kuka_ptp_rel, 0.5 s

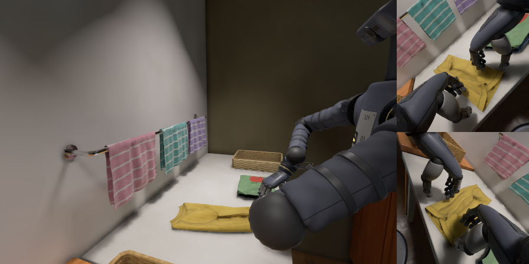R joints 58 56 -102 134 15 -49 64, 356 -98 48, 1 9 -100, 78 62 7, 38, tips 15 21 124, 21 73 125, 4 73 125, -12 74 122, -27 76 109. L joints 60 28 -109 134 7 -91 102, 335 19 56, 5 -8 -100, -98 20 -7, 38, tips 15 -20 124, 21 -73 125, 4 -73 125, -12 -73 122, -28 -75 109. Torso joints 707. Base. Camera 313 712 492, 41 -89 -18, -91 -41 -3

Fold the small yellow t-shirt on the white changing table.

R: PTP_REL {A1 -0.64, A2 -0.06, A3 -0.44, A4 -1.80, A5 -0.08, A6 2.42, A7 -1.01}
R: GRIP(37.8)
L: PTP_REL {A1 -2.87, A2 -4.52, A3 -0.38, A4 -4.24, A5 -1.80, A6 -1.29, A7 1.87}
L: GRIP(37.8)
